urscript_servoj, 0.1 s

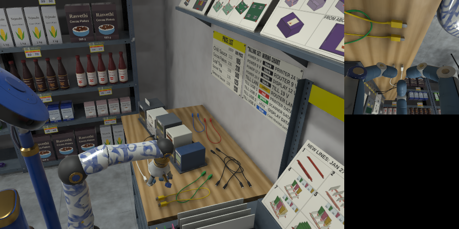R joints 0 -5 2 105 24 81 -153, 387 114 976, -1 40 -91, -88 44 20, 19, tips 0 -17 133, 15 9 133, -15 9 133. Torso joints 327. Base. Camera 69 -774 1790, 36 81 -46, 91 -42 -2
servoj([0.0025, -0.0958, 0.0375, 1.8390, 0.4262, 1.4064, -2.6771])
rq_move(221)
set_thumb([0.000, -0.017, 0.133])
set_index([0.015, 0.009, 0.133])
set_middle([-0.015, 0.009, 0.133])
set_torso([0.327])
set_base([0.000, 0.000, 0.0000])

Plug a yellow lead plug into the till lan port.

servoj([0.0012, -0.0618, 0.0366, 1.8729, 0.4306, 1.3451, -2.7044])
rq_move(208)
set_thumb([0.000, -0.021, 0.133])
set_index([0.018, 0.011, 0.133])
set_middle([-0.018, 0.011, 0.133])
